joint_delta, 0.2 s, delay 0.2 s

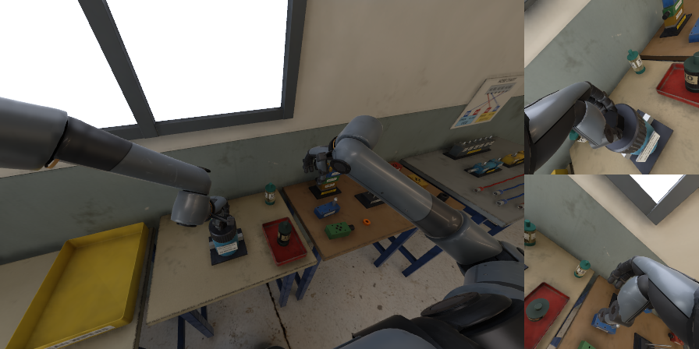R joints 7 64 3 133 53 -86 38, 509 -325 307, -1 -1 -100, 100 0 -1, 51, tips 17 13 123, 27 81 124, 6 81 124, -16 81 121. L joints 124 34 -130 106 -118 26 -83, 514 2 176, 1 0 -100, -93 37 -1, 30, tips 16 -23 123, 26 -69 125, 6 -71 125, -14 -63 121. Torso joints 743. Base. Camera 130 -25 687, 73 -22 -64, -29 -96 0

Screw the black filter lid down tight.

R506501494497499499502499t500500500i500500500m500501500r500500500 L541425357399355041314485t506458481i498525491m500517494r500500500 B500500500
